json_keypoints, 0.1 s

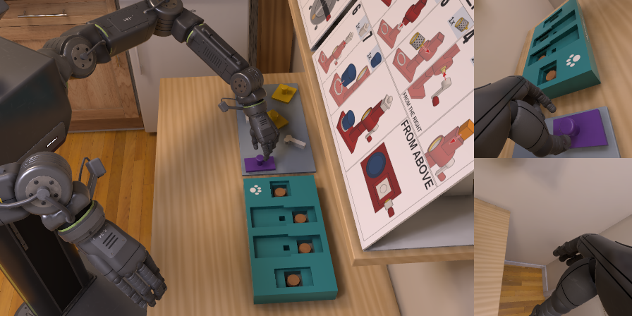R 544 -164 414, 0 0 -100, 100 0 0, 81, tips 13 -10 103, 18 89 104, 3 90 105, -11 90 102, -24 88 86. L 465 426 65, 0 0 -100, -87 50 0, 22, tips 12 -15 104, 12 -64 105, 6 -37 62, -8 -33 56, -18 -33 50. Base. Camera 857 -400 1093, -32 57 -76, 87 49 0
{"right": {"points": [544.3, -164.0, 534.0, 493.7, -164.2, 414.1, 594.3, -164.2, 413.9], "thumb": [12.6, -10.4, 103.3], "index": [17.7, 89.0, 104.3], "middle": [3.3, 89.6, 105.3], "ring": [-10.5, 89.9, 102.2], "little": [-23.7, 87.8, 85.8]}, "left": {"points": [464.8, 426.5, 184.7, 446.4, 437.0, 64.7, 483.0, 415.9, 64.7], "thumb": [12.1, -15.3, 104.0], "index": [12.3, -63.6, 105.0], "middle": [5.6, -36.5, 62.0], "ring": [-8.0, -33.4, 55.6], "little": [-17.6, -32.9, 50.2]}, "base": [0.0, 0.0, 0.000]}

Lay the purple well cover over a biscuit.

{"right": {"points": [544.3, -164.1, 534.0, 493.7, -164.2, 414.1, 594.3, -164.2, 413.9]}, "left": {"points": [464.2, 426.3, 175.7, 445.7, 436.9, 55.7, 482.4, 415.7, 55.7], "thumb": [12.2, -15.0, 104.1], "index": [12.4, -63.6, 105.0], "middle": [5.6, -36.6, 62.1], "little": [-17.4, -32.9, 50.3]}, "base": [-0.1, 0.2, 0.000]}
